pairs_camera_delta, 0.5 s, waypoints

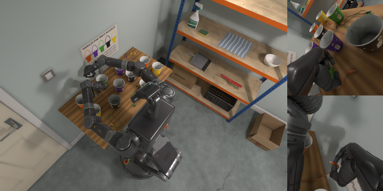R -472 -157 1413, -24 54 81, -95 6 -32, 0, tips 18 36 107, 19 54 108, 6 45 63, -10 43 56, -22 42 51. L -372 -39 1448, -15 39 91, -83 44 -33, 11, tips 17 -28 107, 17 -66 108, 6 -43 74, -10 -40 66, -21 -39 60. Base. Camera 2143, 7 -52 -85

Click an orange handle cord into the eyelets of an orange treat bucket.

R: position x=+0 y=+0 z=+0 rotation rx=+0.0 ry=+0.1 rz=+0.1 grip=+1 thumb thumb_x=+1 thumb_y=+12 thumb_z=-5 index index_x=+3 index_y=-15 index_z=-12 middle middle_x=+0 middle_y=+0 middle_z=+0 ring ring_x=+0 ring_y=-1 ring_z=+1 little little_x=+1 little_y=-1 little_z=+1 | L: position x=-6 y=+43 z=+74 rotation rx=+0.1 ry=+0.1 rz=+0.6 grip=+1 thumb thumb_x=+0 thumb_y=+0 thumb_z=+0 index index_x=+0 index_y=+0 index_z=+0 middle middle_x=+0 middle_y=+0 middle_z=+0 ring ring_x=+0 ring_y=+0 ring_z=+0 little little_x=+0 little_y=+0 little_z=-1 | base forward=+0 left=+0 turn_left=+0.0
